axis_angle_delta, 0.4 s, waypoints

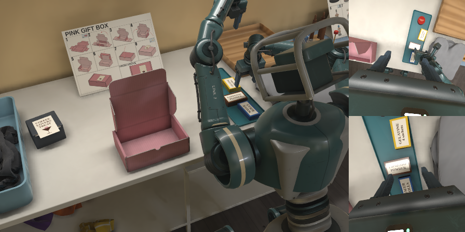R 538 -139 887, 24 1 -97, -1 -100 -1, 73. L 526 -24 1167, 26 1 -97, 2 -100 -1, 80. Base. Camera -624 611 1823, 73 -27 -63, -38 -93 -4

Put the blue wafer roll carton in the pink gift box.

right position: 11.5 0.1 -4.1; rotation: 0.14 -0.11 -0.98 3.7
left position: 0.1 0.1 -0.1; rotation: 0.13 -0.28 0.95 0.1
base: 0.0 0.0 0.0
